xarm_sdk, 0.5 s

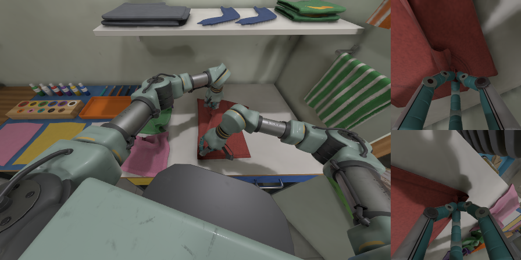R 385 78 781, -14 40 -91, -31 85 42, 2, tips 0 -6 147, 8 7 148, -9 6 148. L 691 111 789, 26 10 -96, -24 97 3, 1, tips 0 8 147, 8 -5 147, -7 -5 148. Base. Head 18 52. Camera 98 23 1313, 58 19 -79, 31 -95 0
right.set_servo_cartesian([385.2, 78.3, 780.6, 155.2, 0.0, -160.2])
right.set_gripper_position(14)
right.move_thumb(0.0, -5.6, 146.9)
right.move_index(7.8, 6.9, 147.6)
right.move_middle(-9.5, 6.3, 147.5)
left.set_servo_cartesian([690.6, 111.1, 789.3, 178.1, 16.0, -166.5])
left.set_gripper_position(9)
left.move_thumb(0.0, 8.1, 147.4)
left.move_index(8.1, -4.6, 147.1)
left.move_middle(-7.2, -5.1, 147.9)
base.move(0.0, 0.0, 0.0)
head.move(18.0, 52.0)

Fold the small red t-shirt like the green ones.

right.set_servo_cartesian([384.3, 79.2, 777.2, 155.1, 0.0, -160.2])
right.set_gripper_position(147)
right.move_thumb(0.0, 17.3, 132.4)
right.move_index(-18.8, -10.9, 125.7)
right.move_middle(19.0, -10.9, 125.5)
left.set_servo_cartesian([684.9, 128.4, 779.9, 178.2, 14.2, -166.6])
left.set_gripper_position(161)
left.move_thumb(0.0, -15.1, 132.1)
left.move_index(-20.5, 11.8, 124.8)
left.move_middle(22.3, 12.8, 124.3)
base.move(-0.1, 0.1, 0.0)
head.move(17.8, 52.0)
